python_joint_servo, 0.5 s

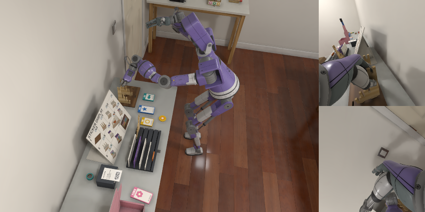R joints 97 58 -16 140 -121 82 -28, 458 -152 531, 58 81 6, 79 -54 -29, 96, tips 15 -12 123, 21 106 124, 4 106 125, -13 107 122. L joints 95 -2 -55 56 3 -105 122, 688 65 135, 42 -2 -91, -17 -98 -5, 1, tips 15 -38 125, 24 -54 125, 6 -54 126, -10 -43 56. Torso joints 405. Base. Camera 492 1613 1675, -4 -65 -76, -100 1 5
right.servo_j([1.691, 1.010, -0.286, 2.447, -2.110, 1.430, -0.496])
right.gripper.move(0.096)
right.move_thumb(0.015, -0.012, 0.123)
right.move_index(0.021, 0.106, 0.124)
right.move_middle(0.004, 0.106, 0.125)
right.move_ring(-0.013, 0.107, 0.122)
left.servo_j([1.649, -0.033, -0.966, 0.980, 0.044, -1.834, 2.132])
left.gripper.move(0.001)
left.move_thumb(0.015, -0.038, 0.125)
left.move_index(0.024, -0.054, 0.125)
left.move_middle(0.006, -0.054, 0.126)
left.move_ring(-0.010, -0.043, 0.056)
torso.move(0.405)
base.move(0.000, 0.000, 0.000)

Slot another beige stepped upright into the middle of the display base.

right.servo_j([1.688, 1.011, -0.286, 2.449, -2.111, 1.429, -0.496])
left.servo_j([1.661, -0.021, -1.015, 0.972, 0.093, -1.821, 2.164])
left.gripper.move(0.000)
left.move_thumb(0.016, -0.050, 0.121)
left.move_index(0.023, -0.049, 0.123)
left.move_middle(0.006, -0.046, 0.122)
left.move_ring(-0.010, -0.042, 0.057)
